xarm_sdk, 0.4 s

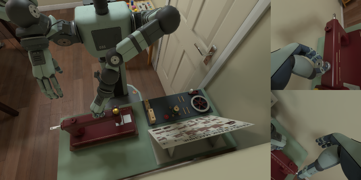R 437 -187 478, 0 0 -100, 100 0 0, 81, tips 13 -10 103, 18 89 104, 3 90 105, -11 90 102. L 463 -103 256, -1 0 -100, -67 75 1, 19, tips 13 -22 104, 20 -53 105, 5 -54 105, -8 -36 47. Base. Camera 750 -7 849, -52 13 -85, 24 97 0
right.set_servo_cartesian([437.1, -186.6, 478.2, -179.9, -0.1, 90.0])
right.set_gripper_position(850)
right.move_thumb(12.5, -10.3, 103.3)
right.move_index(17.8, 89.0, 104.3)
right.move_middle(3.3, 89.6, 105.3)
right.move_ring(-10.5, 89.9, 102.2)
left.set_servo_cartesian([462.6, -103.4, 255.6, 179.5, -0.2, -138.2])
left.set_gripper_position(196)
left.move_thumb(12.8, -22.5, 104.4)
left.move_index(20.2, -53.4, 105.3)
left.move_middle(4.8, -54.0, 105.0)
left.move_ring(-8.2, -35.7, 47.2)
base.move(0.0, 0.0, 0.0)

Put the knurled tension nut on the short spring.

right.set_servo_cartesian([437.7, -185.4, 478.2, -179.9, 0.0, 90.0])
left.set_servo_cartesian([463.6, -101.8, 254.4, 179.5, -0.8, -181.9])
left.set_gripper_position(36)
left.move_thumb(13.4, -36.0, 100.4)
left.move_index(19.2, -47.2, 103.2)
left.move_middle(4.6, -48.7, 103.1)
left.move_ring(-8.2, -34.9, 47.9)
base.move(0.0, 0.2, 0.0)
